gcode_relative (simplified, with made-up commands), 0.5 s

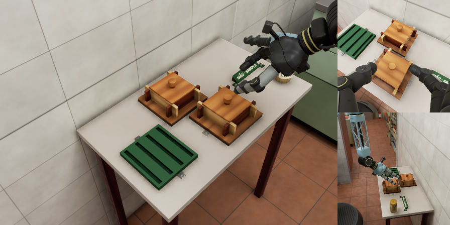R 556 -257 171, 68 15 -71, 22 -98 0, 70, tips 0 -48 176, 30 125 157, 0 45 178, -30 125 157. Camera 380 439 766, 35 -59 -73, -87 -49 -3

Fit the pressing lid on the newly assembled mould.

M2
